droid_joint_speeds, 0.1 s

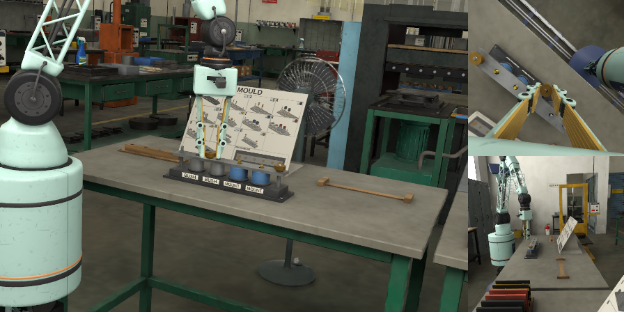R joints 47 18 137 -1 25 -79, 363 -355 120, -1 -1 -100, -55 84 0, 32. Torso joints 83. Base. Camera -1044 -1097 481, 88 42 -23, 44 -89 8

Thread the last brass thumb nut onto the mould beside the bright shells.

[-0.22, -0.08, 0.04, -0.05, 0.07, -1.03, 0.87, 0.000, 0.000, 0.000, 0.00]
